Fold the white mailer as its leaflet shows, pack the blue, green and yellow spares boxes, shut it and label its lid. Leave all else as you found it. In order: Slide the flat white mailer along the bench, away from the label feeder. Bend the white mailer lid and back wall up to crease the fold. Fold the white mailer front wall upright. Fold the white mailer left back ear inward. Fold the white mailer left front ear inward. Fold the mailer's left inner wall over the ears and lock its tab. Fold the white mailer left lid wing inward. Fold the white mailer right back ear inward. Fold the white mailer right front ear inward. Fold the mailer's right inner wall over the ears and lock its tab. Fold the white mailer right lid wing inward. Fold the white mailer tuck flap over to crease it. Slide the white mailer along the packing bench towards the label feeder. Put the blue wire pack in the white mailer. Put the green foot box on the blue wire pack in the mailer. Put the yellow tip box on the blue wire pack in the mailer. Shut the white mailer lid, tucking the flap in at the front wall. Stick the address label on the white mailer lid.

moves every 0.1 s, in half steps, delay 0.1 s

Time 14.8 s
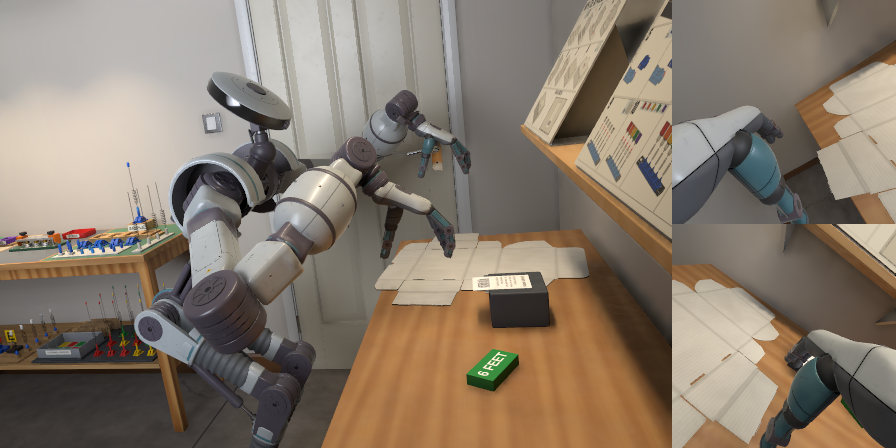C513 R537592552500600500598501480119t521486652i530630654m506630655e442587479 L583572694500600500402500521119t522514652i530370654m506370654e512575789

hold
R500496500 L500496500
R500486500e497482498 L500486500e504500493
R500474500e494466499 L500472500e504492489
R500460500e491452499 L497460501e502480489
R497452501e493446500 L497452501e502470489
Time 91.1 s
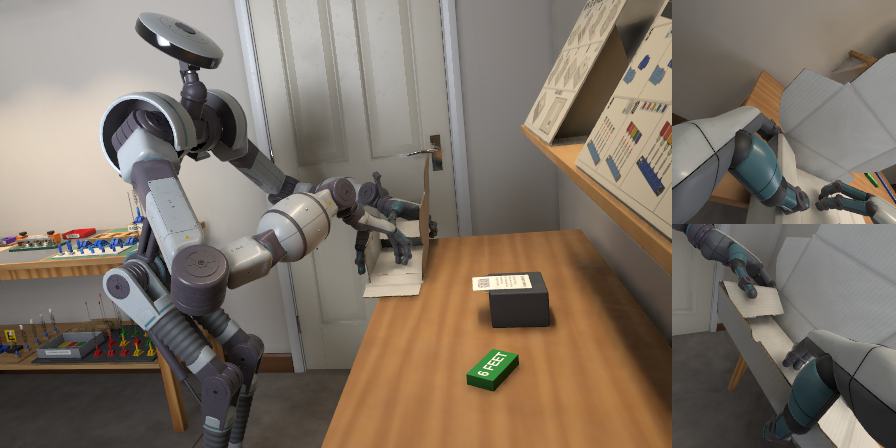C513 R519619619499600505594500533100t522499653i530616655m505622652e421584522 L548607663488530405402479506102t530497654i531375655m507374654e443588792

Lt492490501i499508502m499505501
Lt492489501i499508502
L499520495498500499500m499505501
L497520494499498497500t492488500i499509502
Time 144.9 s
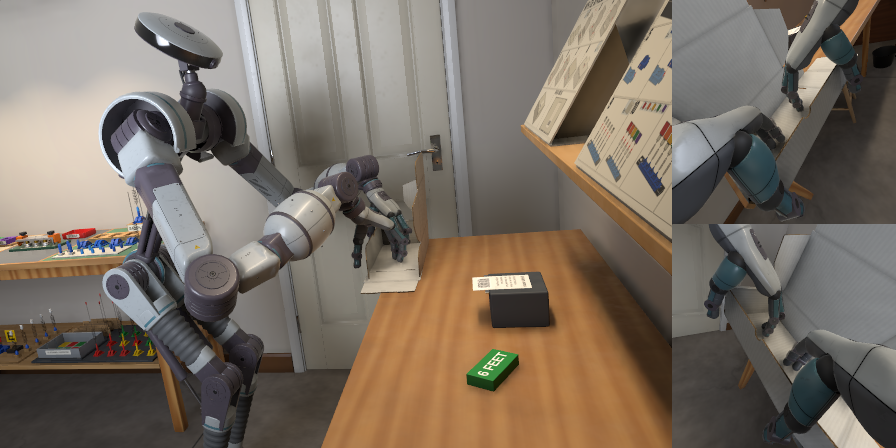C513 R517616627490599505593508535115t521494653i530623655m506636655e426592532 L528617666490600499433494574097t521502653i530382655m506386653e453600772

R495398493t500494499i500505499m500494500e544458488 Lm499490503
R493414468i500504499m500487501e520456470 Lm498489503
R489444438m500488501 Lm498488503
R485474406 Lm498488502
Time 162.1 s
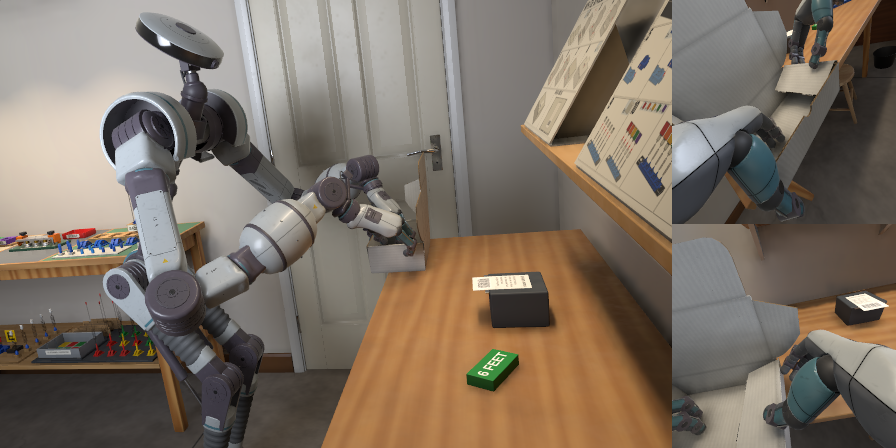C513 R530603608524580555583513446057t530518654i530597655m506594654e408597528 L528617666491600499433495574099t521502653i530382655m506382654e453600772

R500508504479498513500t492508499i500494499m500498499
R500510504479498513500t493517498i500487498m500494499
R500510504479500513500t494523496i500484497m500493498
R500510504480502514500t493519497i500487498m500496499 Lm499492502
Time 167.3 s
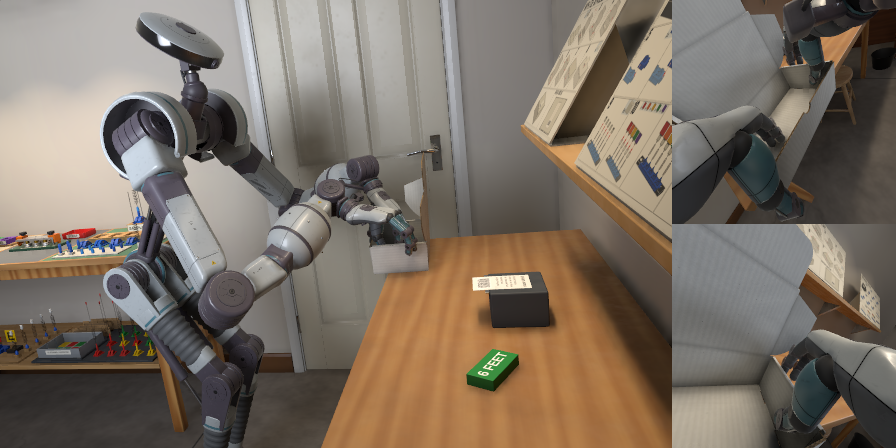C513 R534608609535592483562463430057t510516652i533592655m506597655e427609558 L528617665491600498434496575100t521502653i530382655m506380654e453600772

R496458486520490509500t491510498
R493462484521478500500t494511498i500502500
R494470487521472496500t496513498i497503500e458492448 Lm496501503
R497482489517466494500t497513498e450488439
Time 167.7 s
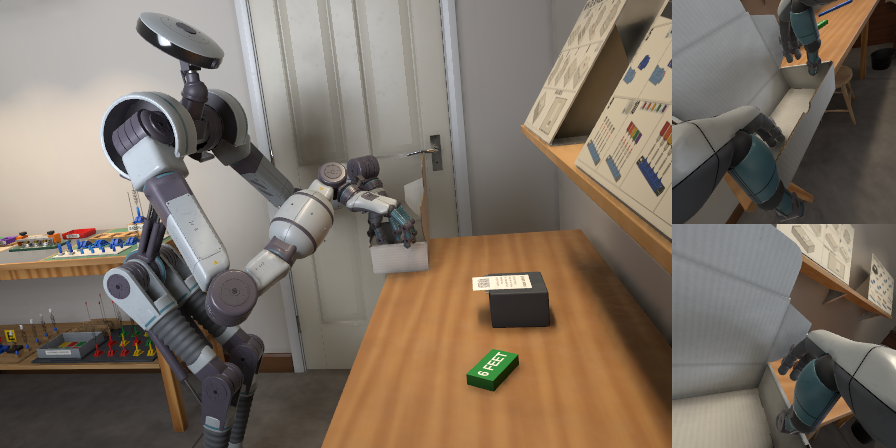C513 R533600609533594498567475430060t510515652i533594655m506597655e424609554 L528617665491600498434496575100t521502653i530382655m506380654e453600772

R501488491517462494500t499513498e449486436
R501500494518460497500t500511499i499501500e447486437 Lm496502502
R503500495518462497500t501510499
R506498494516462496500t502508500 Lm497503502
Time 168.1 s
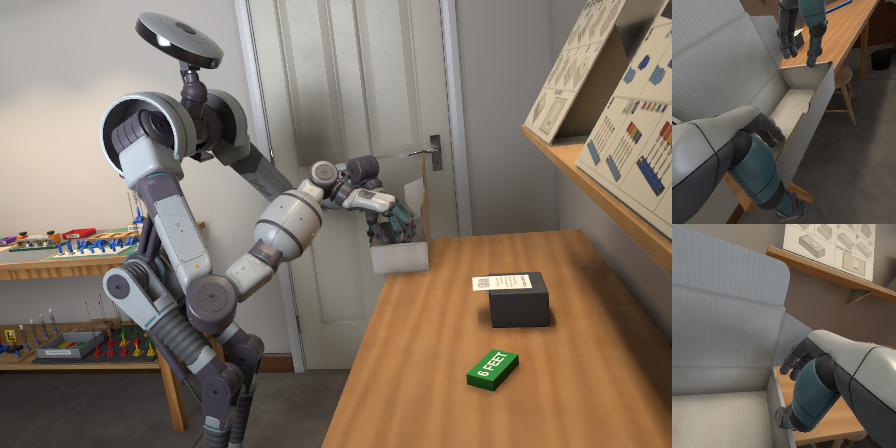C513 R532598609536592516579479442054t513521652i530596654m506597655e417607546 L528616665491600498434496575100t521502653i530382655m505380655e453600772

R505500496517462494500t503505500
R504500498517462494500t504501500
R504500500519462495500t505494501
R506500501519464495500t504492501e468464444 Lm498503501
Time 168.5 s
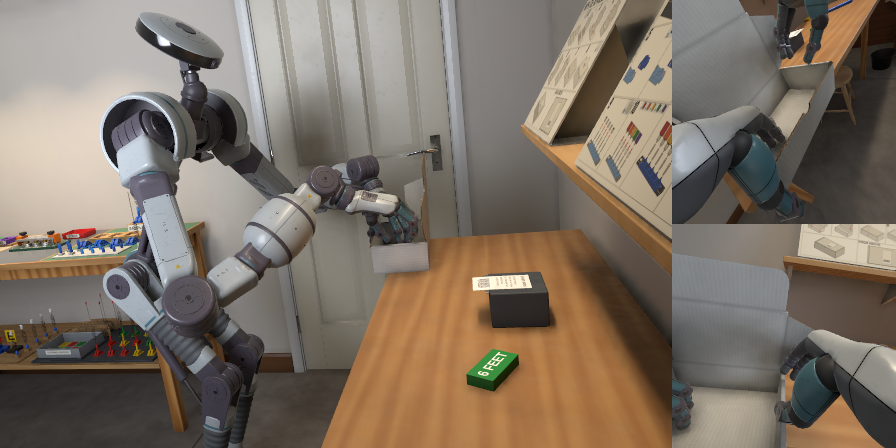C513 R532596610532587537591481464048t518528652i530596654m506597655e407601533 L528616665491600498434496575100t521502653i530382655m505381655e453600772

R506500501519464495500
R504498500519464495500
R504500500522466494500 Lm498504502
R504506498528476491500
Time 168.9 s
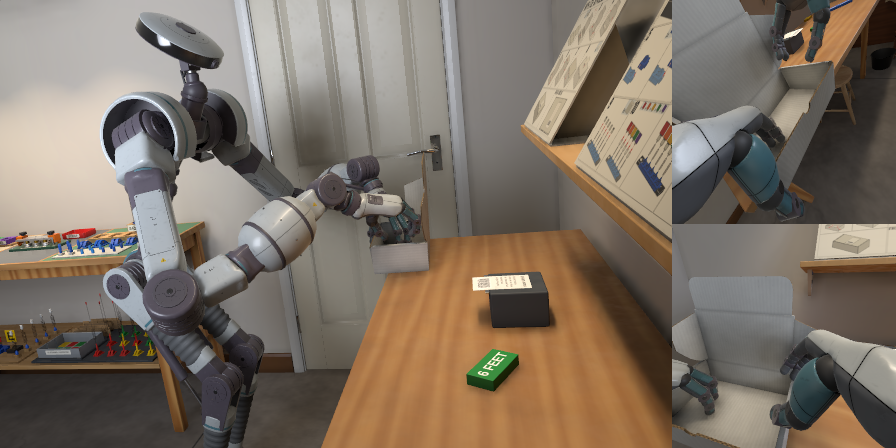C513 R532595612524580555597481485055t521521653i530596654m506597655e403593523 L528617665491600498434496575100t521502653i530382655m506381654e453600772

R504512493535488488500
R502518489538496487500 Lm498505502
R501520491535498488500 Lm498505503
R502524492524500491500
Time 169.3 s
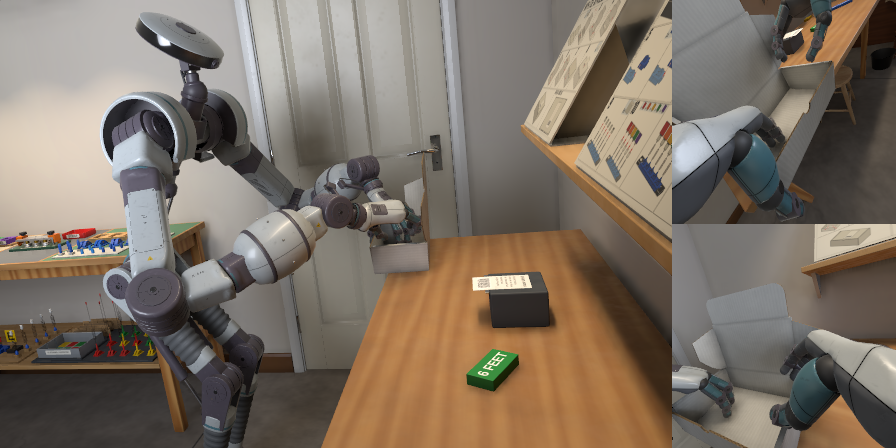C513 R532596611524564573596477488055t521521653i530596654m506597655e394594521 L529617665491600498434496575100t521502653i530382655m506381654e453600772

R503530495514500496500
R503532499 Lm498506502
R503534499t500499500
R503528499
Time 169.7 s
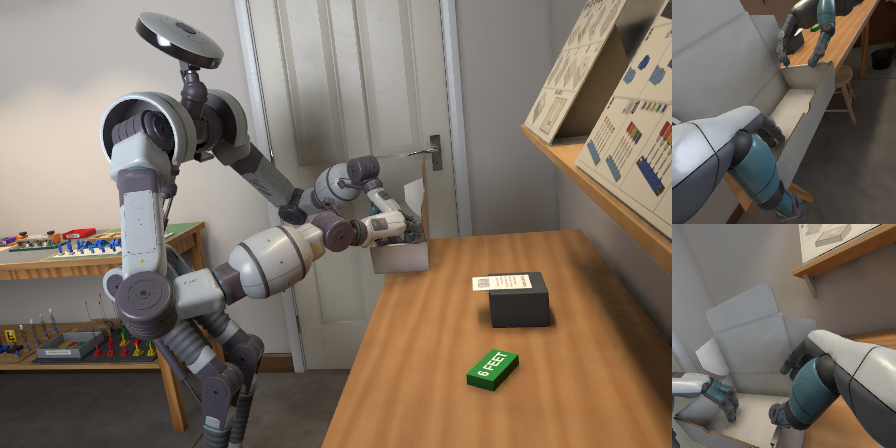C513 R532600611526556579596475486054t525522653i530596654m506597655e392594521 L529617665491600498434496575100t521502653i530382655m506381654e453600772

Rt494496500
Rt491495500
R504518500t490494500m499499500 Lm497507502
Rt489494500 Lm497508502
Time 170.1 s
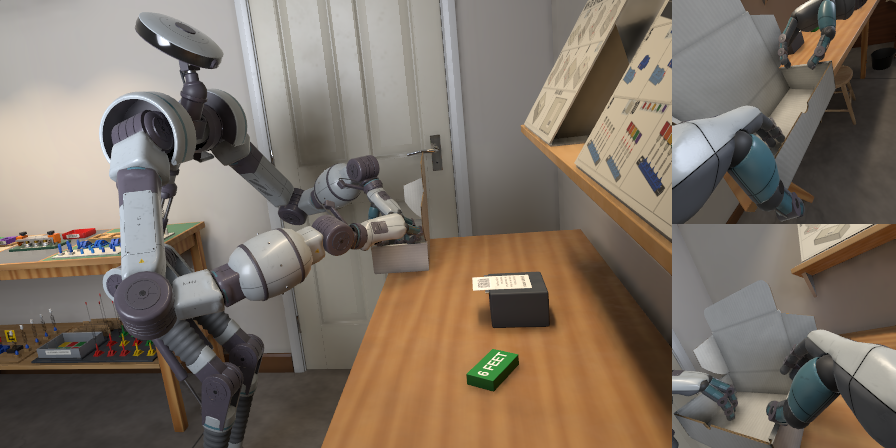C513 R532600611526556579596475486053t528523653i530596654m506597655e392594521 L528617665491600498434496575100t521502653i530382655m506380654e453600772

Rt487493500m499498500
R504518500t486493500
Rt485492500
R504518500498500499500t485492499 Lm498509502
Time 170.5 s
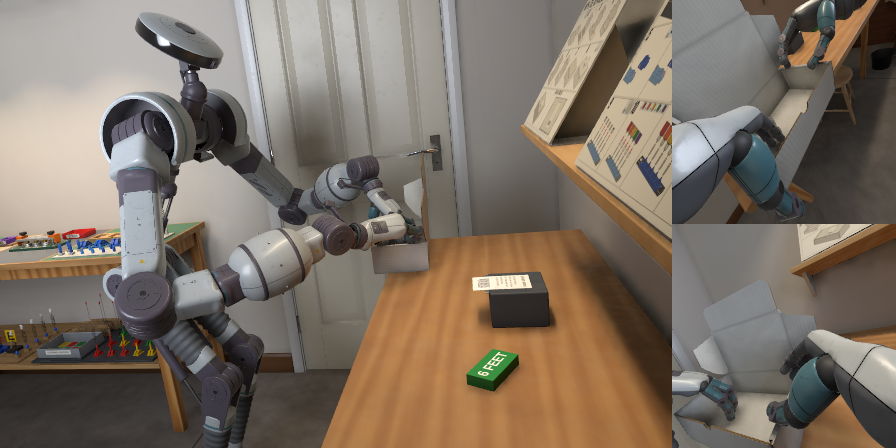C513 R532600611526556579596475486053t527522653i530596654m506596655e392594521 L528617665491600498434496575100t521502653i530382655m506381654e453600772

Rt484492499
R499502495t483489498i500503500m499502499
R489468487t482484498i500506500m499506500
R479444460t483483498m500507500 Lm498510502
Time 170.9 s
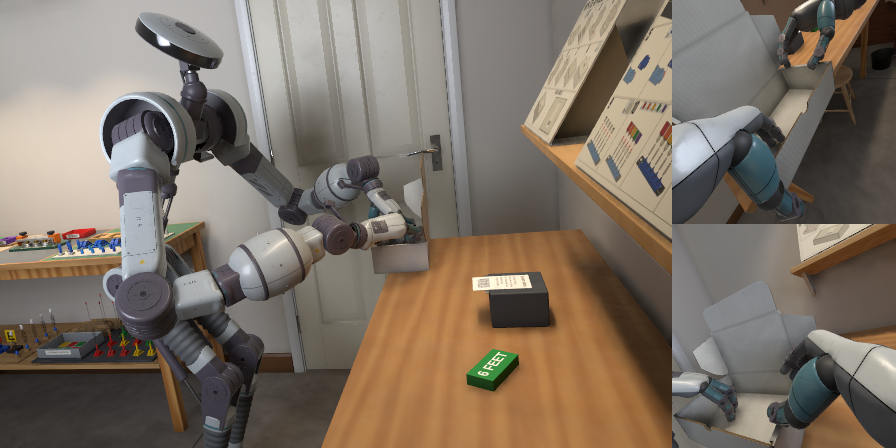C513 R532599611526556579596475485057t523520653i530598654m505597654e391594521 L529617665491600498434496575100t521502653i530382655m506381654e453600772

R474440425t487486497m501504500
R485452406504496498500t502498500
R509462406509494496500t511506501e481440452
R534470413515490495500t512508502e499508506
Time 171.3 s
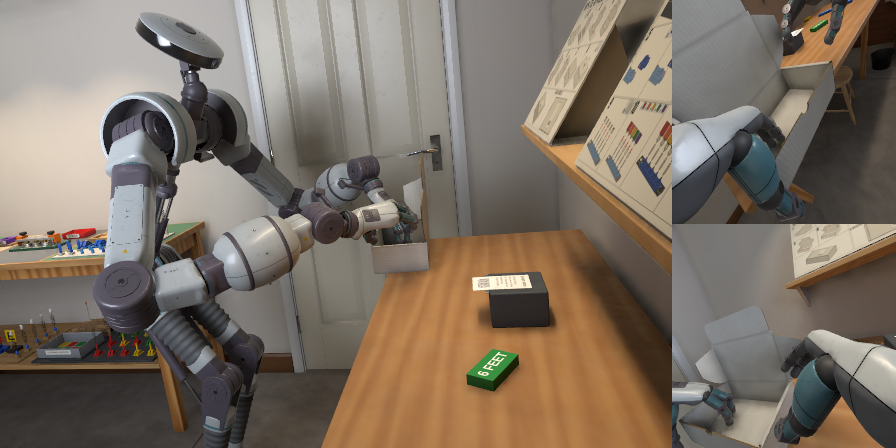C513 R527588596526555579596474486076t511506652i530602654m506602654e385580508 L529617665491600498434496575099t521502653i530382655m505382654e453600772

R557478434521486491500t508506501e528568555
R576482449528484488500
R591486458530482488500
R603486462529482487500
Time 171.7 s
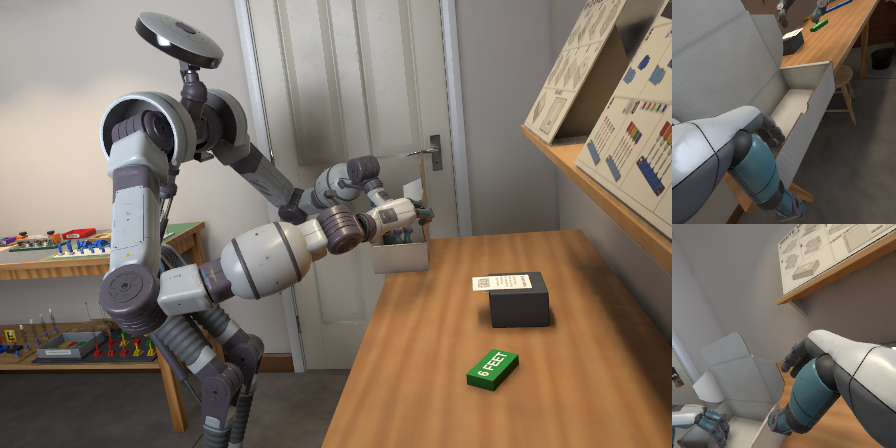C513 R539582583521540589595470491069t521513653i530602654m506602654e396594522 L529617665491600498434496575099t521502653i530382655m506382654e453600772

R613492473519484490500
R614502487509488496500
R595506511503490499500
R568510535499492502500
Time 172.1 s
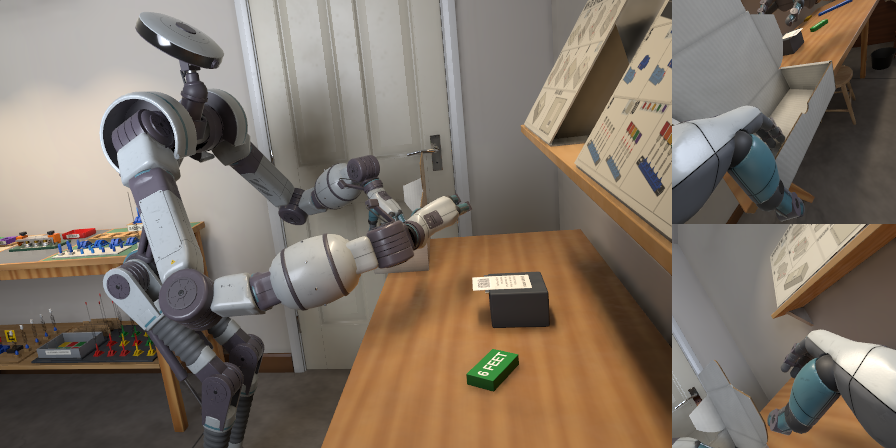C513 R560580578513527595594465498069t521513653i530602654m506602654e422597535 L529617665491600498434496575099t521502653i530382655m506382654e453600772

R540508563497496501500e543496522
R516508576498498499500e515508518 Lm498509503
R486508564497500494500
R459504539496504486500
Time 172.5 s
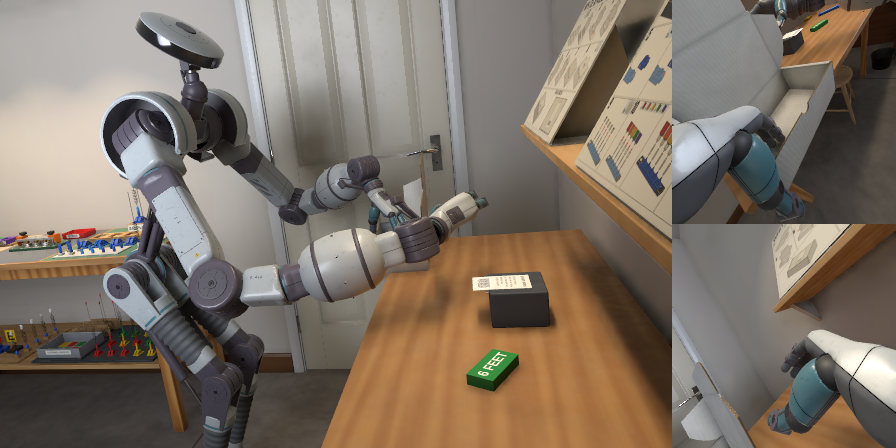C513 R566581590509528596593464502068t521513653i530602654m506602654e426598539 L529617665491600498434496575099t521502653i530382655m506382655e453600772

R432500521495508476500
R417502519495510472500
R426502529495512476500 Lm498509502
R444502541495514488500
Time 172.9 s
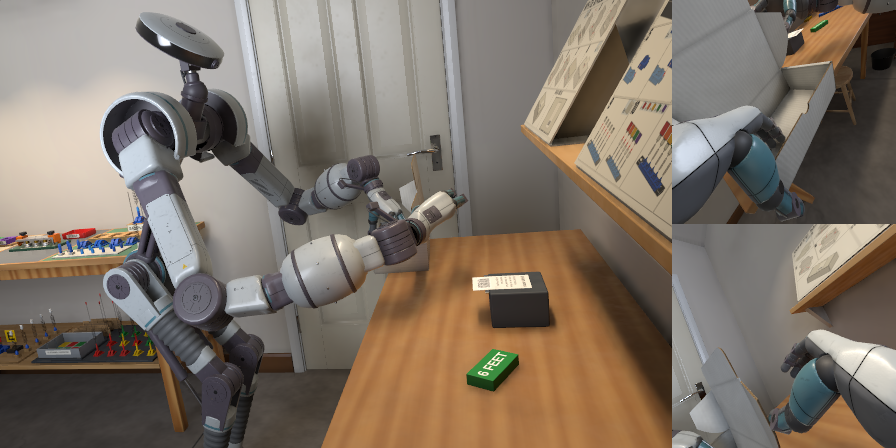C513 R553580595519529594586449498066t521515653i530602654m506602654e410607542 L529616665491600498434496575099t521502653i530382655m506382655e453600772

R469496561495514497500e451508493
R491488576494514499500e479494485 Lm498506501
R512478579488510489500t503497500 Lm498503501
R526476575483506478500t504498501 Lm499501501
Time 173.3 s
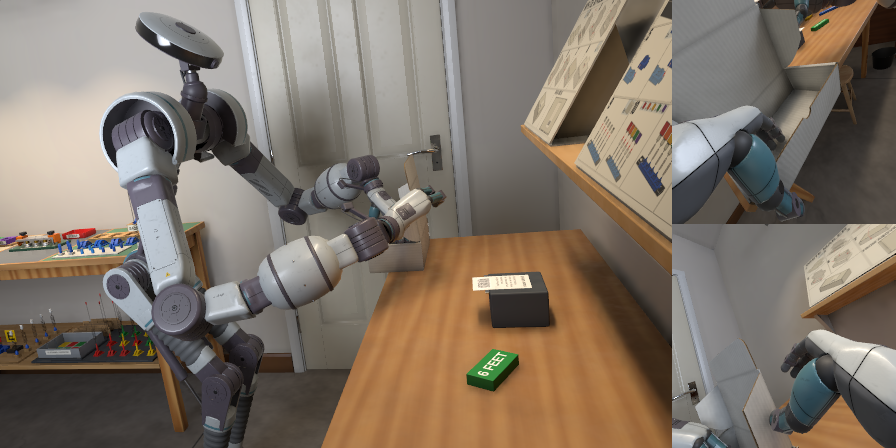C513 R547579607530532590584446492068t519513653i530602654m506602654e404607540 L529617665491600498433495574096t521502653i530382655m505387654e453600772

R532476560479502472500
R531480546479500469500t504501501 Lm499500502
R526480531477496468500 Lm499499502
R523476525477492468500t501504500 Lm499498503
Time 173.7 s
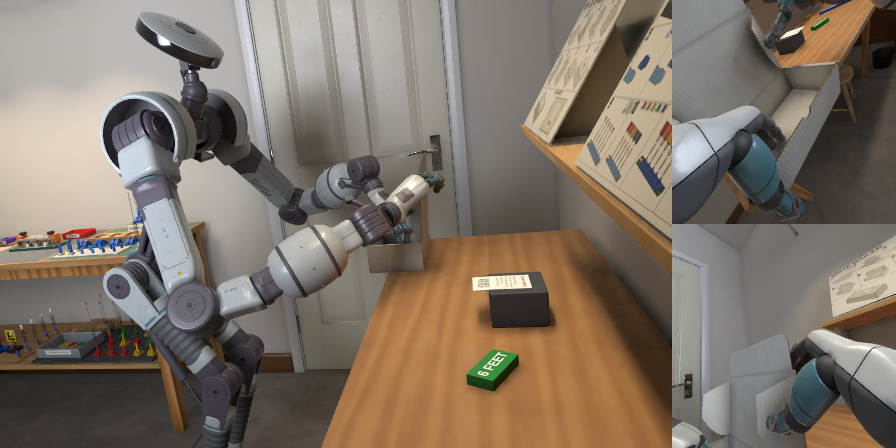C513 R553574617538538584571429501072t523510654i530602654m506602654e412610548 L529617665491600499433495574097t521502653i530382655m505386654e453600772

R520472521477488468500t499504500i500497500m500499500
R519472518476486470500t498506500i500496500m500498500 Lm500497503
R514476515478488471500t498507500i500496500 Lm500496503
R508478514479488469500t497509499i500497500m500498500
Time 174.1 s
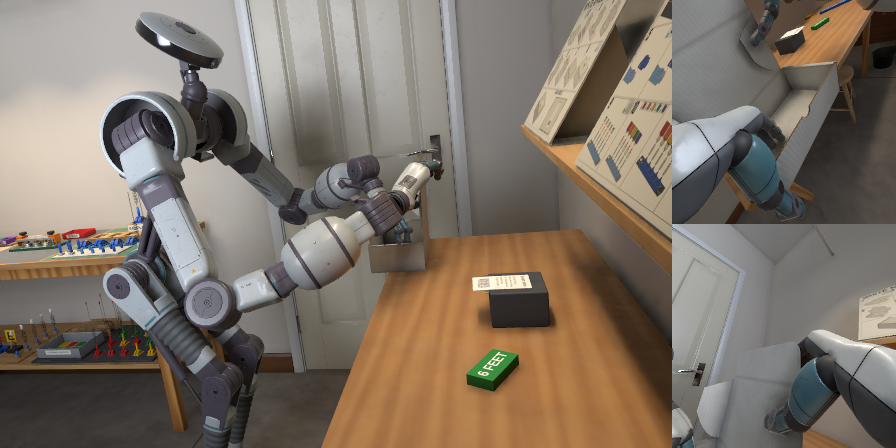C513 R556568621540543581553417519070t525510654i530599654m506601654e421609552 L529617666491600499433495574098t521502653i530382655m505385654e453600772

R491492511483490465500t497510499i500496500m500498500 Lm500496502
R476500509488492461500t497512499i500495500m500497500 Lm501497502
R467510509493492461500m500497500 Lm501497502
R467512509494492459500t496507500i500498500 Lm502497502
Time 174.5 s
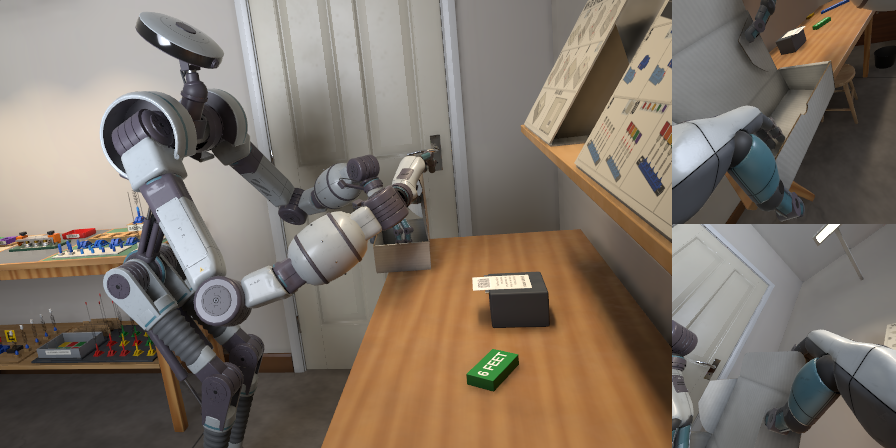C513 R552566623545541579530409530065t526512653i529597654m506598654e421612559 L529617666491600499432495574099t521502653i530382655m504383654e453600772

R469512510494490459500t496505500m499500500e486526540 Lm502497502
R469514510492490458500t496504500i500501500m500501500e490522538
R472516509492490458500t495502500e496516535 Lm502497502
R476520509492488458500i501501500m500501500 Lm503497502
